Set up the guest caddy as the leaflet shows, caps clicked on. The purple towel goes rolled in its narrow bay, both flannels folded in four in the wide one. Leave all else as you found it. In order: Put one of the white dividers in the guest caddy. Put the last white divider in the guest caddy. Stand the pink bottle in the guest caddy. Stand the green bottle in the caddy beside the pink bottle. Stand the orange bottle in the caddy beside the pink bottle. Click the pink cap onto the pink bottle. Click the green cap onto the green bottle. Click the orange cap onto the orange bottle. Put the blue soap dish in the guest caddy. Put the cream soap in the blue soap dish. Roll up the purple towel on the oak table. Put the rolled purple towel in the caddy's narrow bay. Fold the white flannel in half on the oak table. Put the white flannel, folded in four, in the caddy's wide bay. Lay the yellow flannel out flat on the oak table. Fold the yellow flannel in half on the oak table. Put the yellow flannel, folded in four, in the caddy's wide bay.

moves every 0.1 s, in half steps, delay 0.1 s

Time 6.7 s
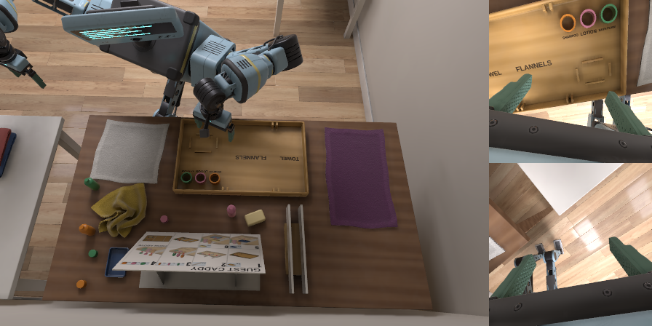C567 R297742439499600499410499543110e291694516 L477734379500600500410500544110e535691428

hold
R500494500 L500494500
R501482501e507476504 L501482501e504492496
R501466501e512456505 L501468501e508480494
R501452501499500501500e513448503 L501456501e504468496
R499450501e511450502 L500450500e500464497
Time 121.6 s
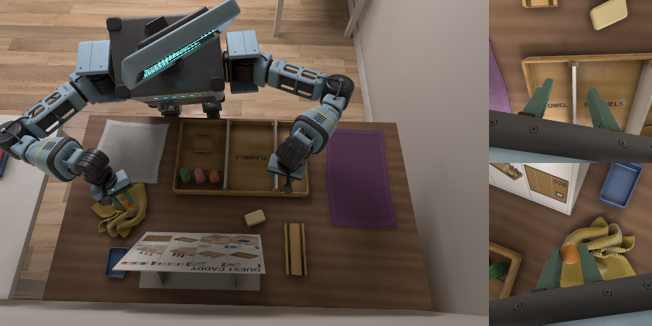C567 R407753322519594471417500444026e326717359 L534751343499600500404499529052e579711404

R585498543501484499500
R585498540500484500500
R586500539500484500500
R586502539500484500500e573492463
R584500537500484500500e575490467
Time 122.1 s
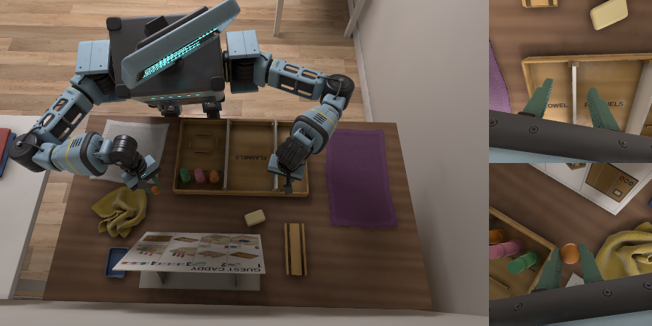C567 R428753332523594475426500433026e340717350 L534751343500600500404500529052e579711404

R584498537500484500500e579492471
R586500539500484500500e581494475
R585502540500484500500e584494481
R583500539500486500500e583496485
R584500537501486499500e586498491
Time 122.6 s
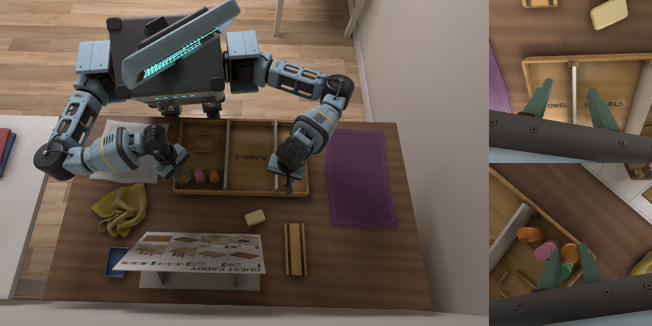C567 R454753344526594479438500421026e368714342 L534751343500600500404500529052e579711404

R586502539501484499500e582496495
R580506536499484499500
R551518524
R520530510500496500500
R504528504
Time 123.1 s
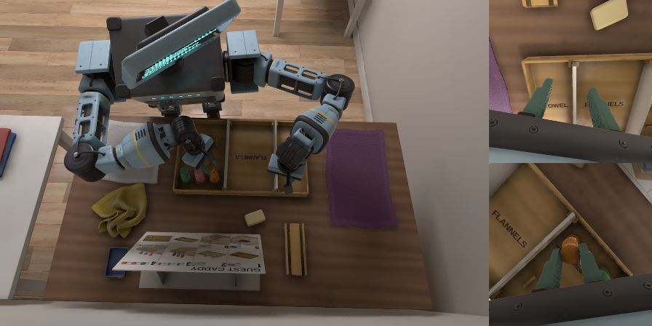C567 R473756353529594482447500415026e385715341 L534751343499600500404499529052e579711404

R500518500
R500510500
hold
hold
hold
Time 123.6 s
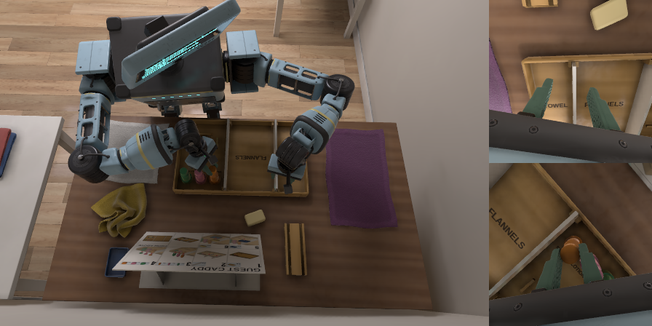C567 R474760353529594482448500415026e385717341 L534751343499600500404499529052e579711404

R500502500
R501504499
R501506499
R500506500
R500508500
R500510500
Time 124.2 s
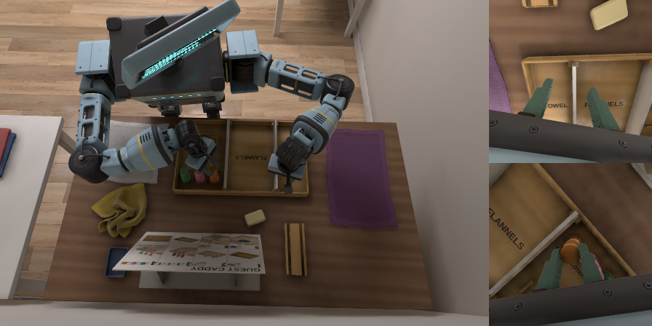C567 R474761353529594482448500415026e385718341 L534751343499600500404499529052e579711404

R500512500
R500514500
R499512499
R499506499
R500502500
